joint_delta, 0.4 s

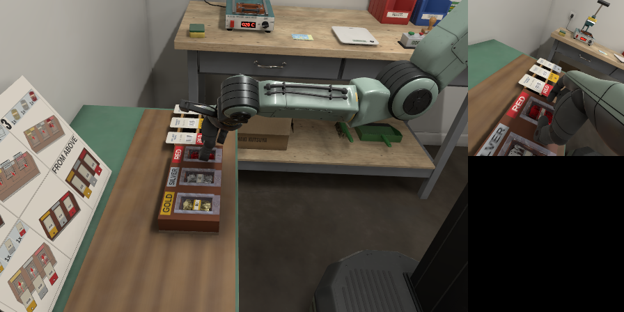R joints -11 27 68 -39 -88 103, 716 -9 72, 26 1 -97, 4 -100 0, 23, tips 22 27 129, 22 85 131, 8 53 89, -13 48 79. Torso joints 743. Base. Camera 635 721 613, 0 -80 -61, -100 -4 5

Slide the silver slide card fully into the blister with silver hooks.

R500500531500475480501t500500500i500500500m500500500r500500500 B500500500
